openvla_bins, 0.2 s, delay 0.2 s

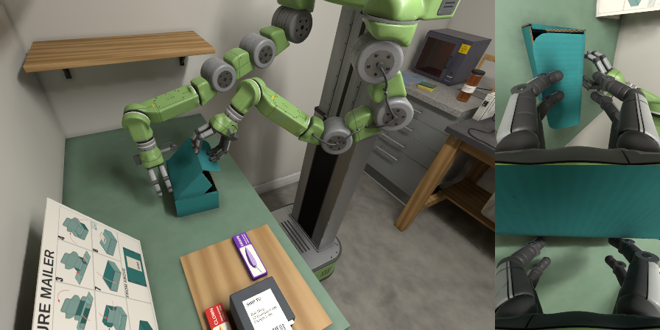R -309 69 957, 15 85 50, 45 39 -80, 94, tips 18 -55 147, 18 55 146, -18 55 147, -18 -55 147. L -147 -45 892, -63 72 29, -69 -35 -64, 44, tips 18 30 146, 18 -30 146, -18 -30 146, -18 31 146. Base. Camera 1550, 4 -77 -64

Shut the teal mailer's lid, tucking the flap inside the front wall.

128 128 128 128 128 128 190 128 128 128 128 128 129 128 128 128 128 128 128 120 137 132 133 137 117 90 128 128 128 128 128 128 128 128 128 128 128 128 128 128 128
